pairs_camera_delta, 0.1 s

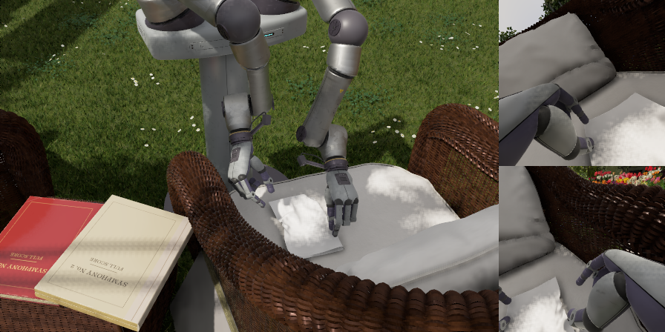R 39 78 1220, 57 77 27, -52 60 -61, 21, tips 16 21 137, 25 80 139, 5 36 98, -11 30 88. L 226 164 1214, -4 96 26, -21 -26 94, 7, tips 16 -30 138, 24 -70 138, 5 -37 99, -11 -31 88. Camera 1307, -1 -78 -62

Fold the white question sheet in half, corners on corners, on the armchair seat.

R: position x=+0 y=+0 z=+0 grip=+1 thumb thumb_x=+0 thumb_y=+0 thumb_z=+0 index index_x=+0 index_y=+0 index_z=+0 middle middle_x=+0 middle_y=+0 middle_z=+0 ring ring_x=+0 ring_y=+0 ring_z=+0 | L: position x=+2 y=+14 z=+5 rotation rx=-0.1 ry=+0.0 rz=-0.1 grip=-2 thumb thumb_x=+0 thumb_y=-2 thumb_z=+0 index index_x=+0 index_y=+0 index_z=+0 middle middle_x=+0 middle_y=+0 middle_z=-1 ring ring_x=+0 ring_y=+0 ring_z=+0
